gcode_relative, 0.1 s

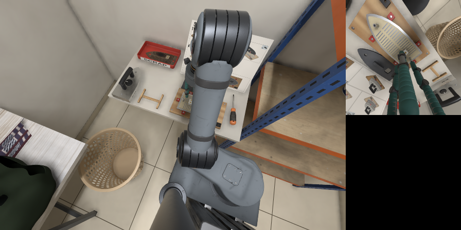R 405 238 112, 2 -1 -100, -100 -1 -2, 43. Base. Camera -6 190 759, 37 14 -92, 36 -93 0

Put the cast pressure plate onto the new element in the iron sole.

G91 G1 X16.0 Y-3.3 Z15.4 A0.0 B0.0 C0.0 S43.6
